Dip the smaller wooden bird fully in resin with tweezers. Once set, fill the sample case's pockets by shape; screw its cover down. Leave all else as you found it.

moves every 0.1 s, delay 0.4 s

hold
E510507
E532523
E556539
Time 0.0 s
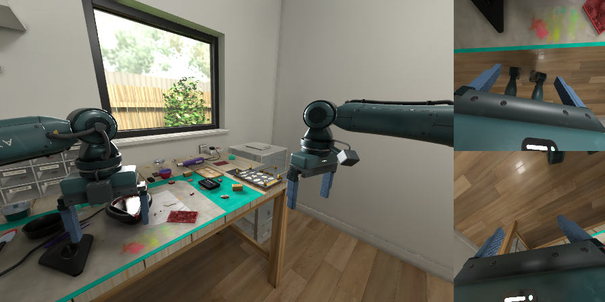C515 R552559343500600501409501458110e605512291 L439563323500600500591500541110e397520262 E475515

E566546
E552537
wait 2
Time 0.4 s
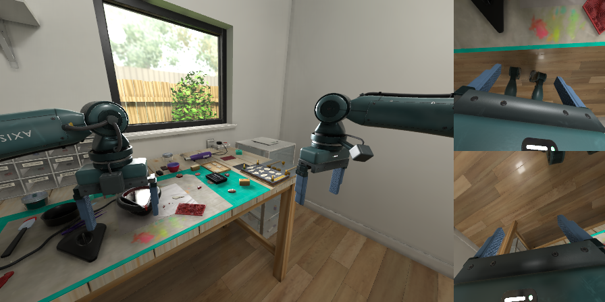C518 R560558339500600501406501465110e609511283 L446562327500600500594500534110e400519270 E479518

hold
hold
hold
hold
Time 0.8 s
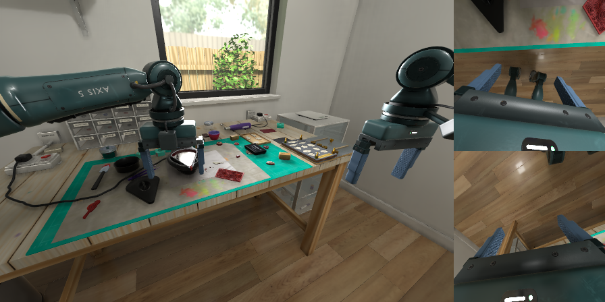C527 R582554324500600500401501485110e618508259 L468558336500600500599500514110e411516289 E491526

hold
R500498500 L500498500
R500494500e500494500 L500494500e500494500
R500488500e500488500 L500488500e500488500
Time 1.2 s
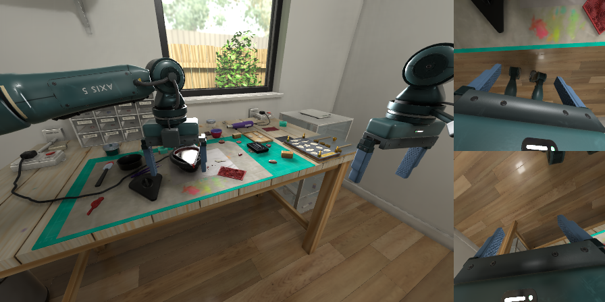C527 R582554323500600500401501486110e618508258 L468558337500600500599500513110e412516290 E492526

R500484500e500483500 L500484500e500483500
R500480500e500480500 L500480500e500480500
R500475500e499478500 L500475500e501478500
R500475500e499478500 L500475500e501478500
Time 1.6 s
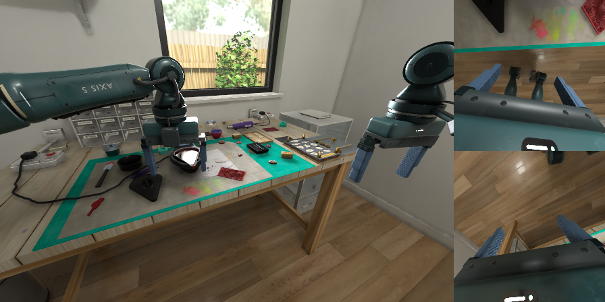C527 R582554323500600500401501486110e618508258 L468558337500600500599500513110e412516290 E492526

R500477500e499478500 L500477500e501478500
R500479500e500479500 L501479500e500479500
R500480500e500480500 L500480500e500480500
R500481500e500480500 L500481500e500480500
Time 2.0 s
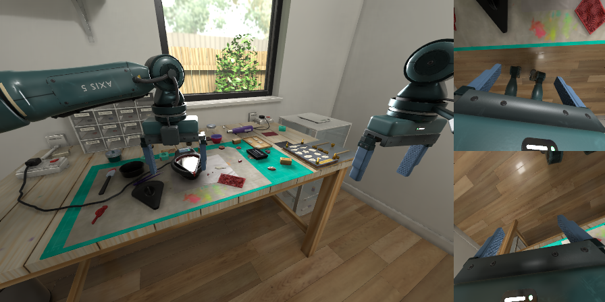C527 R582553323500600500401500486110e618508258 L468557337500600500599500513110e412516290 E492526

R500482500e500481500 L500482500e499481500
R500481500e500481500 L500481500e500481500
R500481500e500481500 L500480500e500481500
R500481500e500481500 L500481500e500481500
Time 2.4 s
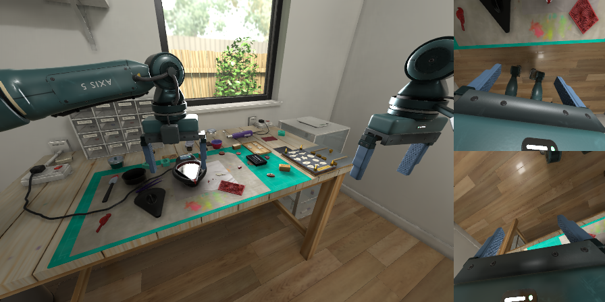C527 R582552323500600500401500486110e618508258 L468556337500600500599500513110e412516290 E492526

R500480500e500481500 L500481500e500481500
R500481500e500481500 L500482500e500481500
R500482500e500481500 L500481500e500481500
R500482500e500481500 L500481500e500481500
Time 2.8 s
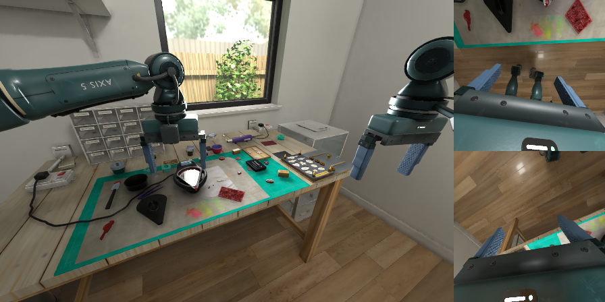C527 R582552323500600500401501486110e618508258 L468556337500600500599500513110e412516290 E492526

R500481500e500481500 L500481500e500481500
R500481500e500481500 L500482500e500481500
R500482500e501481500 L500482500e500481500
R500481500e501481500 L500481500e500480500
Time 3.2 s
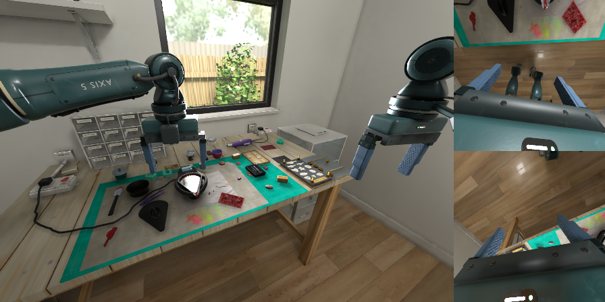C527 R582552323500600500401501486110e618508258 L468556337500600500599500513110e412516290 E492526

R500482500e501481500 L500482500e499481500
R500485500e501482500 L500485500e499482501
R500491500e501488500 L500491500e499488501
L500497500
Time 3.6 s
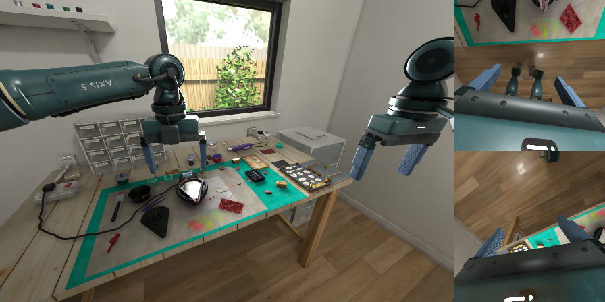C527 R582553323501600500401501486110e618508258 L468557337500600500599500513110e412516290 E492526

hold
hold
hold
hold
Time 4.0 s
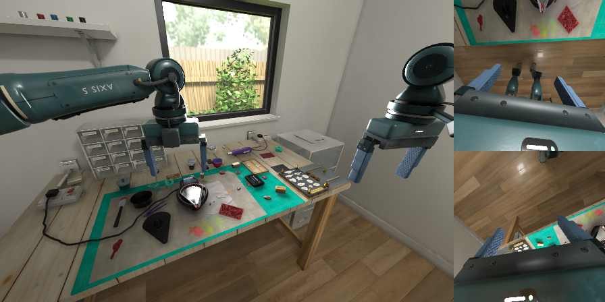C527 R582554323501600500401501486110e618508258 L469559337500600500599500513110e412516290 E492526

hold
B501498500
B504495500
B507492499
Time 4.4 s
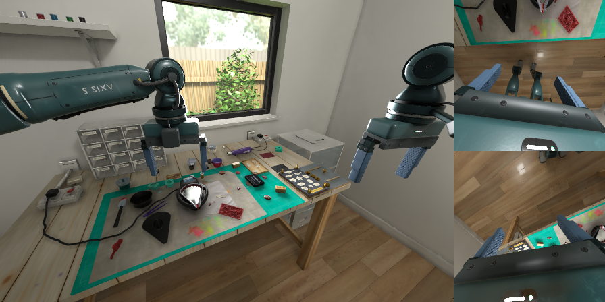C527 R582554323500600500401501486110e618508258 L469558337500600500599500513110e412515290 E492526

B510489499
B513486499
B516483499
B519480498
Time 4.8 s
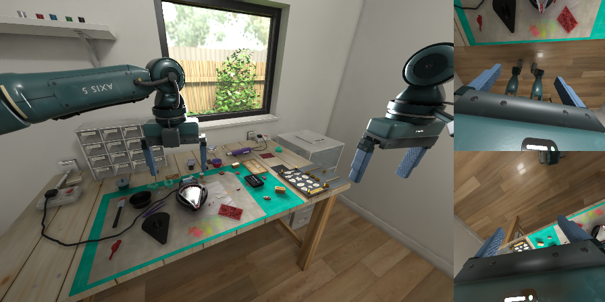C527 R582554323501600501401501486110e618508258 L469558337500600500599500513110e411515290 E492526

B520477498
B523474498
B525472498
B527470497
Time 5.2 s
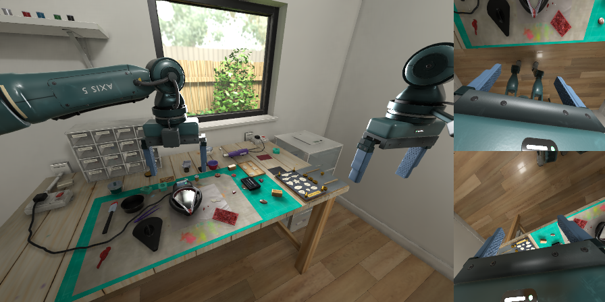C527 R582554323501600501401501486110e618507257 L469558337500600500599500513110e411515289 E492526

B529468497
B530466497
B531464497
B533463497
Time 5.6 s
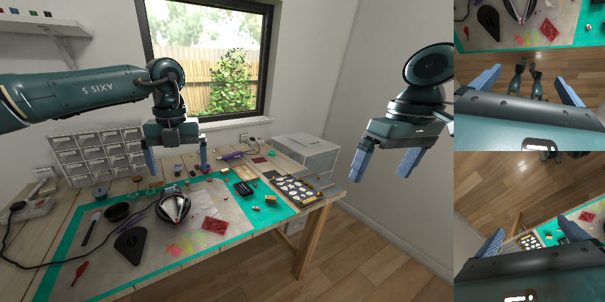C527 R582554323501600500401501486110e617507257 L468558337500600500599500513110e410515288 E492526

B534462497
B535462497
B534462497
B535461497
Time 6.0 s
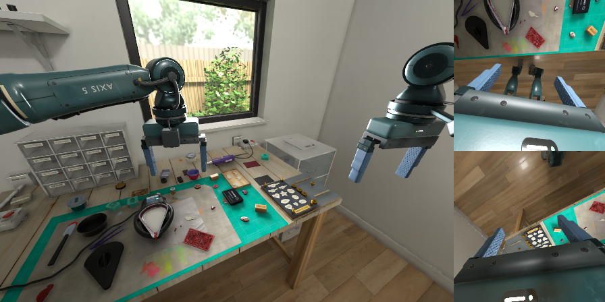C527 R582554323501600500401501486110e617507256 L469558337500600500599500513110e410515288 E492526

B535461497
B534462497
B534462497
B533463497
